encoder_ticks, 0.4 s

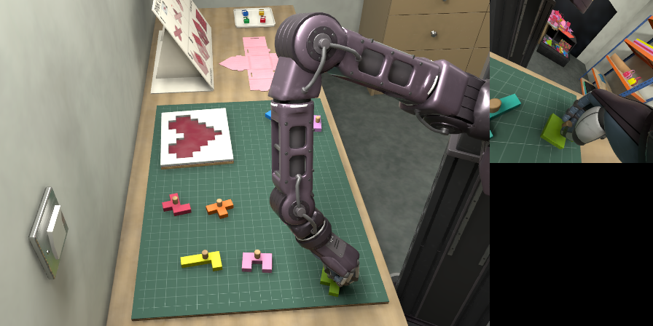R joints -39 132 -14 117 4 34 44, 319 -271 36, 0 0 -100, -6 100 0, 6, tips 13 30 104, 21 47 105, 5 48 106, -8 35 52, -18 33 47. Torso joints 618. Base. Camera 859 -207 788, -67 -32 -67, -42 91 -1
1600,3552,1894,3381,2091,2434,2549,6,13,30,104,21,47,105,5,48,106,-8,35,52,-18,33,47,618,0,0,2048

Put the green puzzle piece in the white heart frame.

1652,3569,1866,3397,2097,2454,2563,0,14,34,103,20,45,105,5,46,105,-8,35,52,-18,34,47,618,0,0,2048
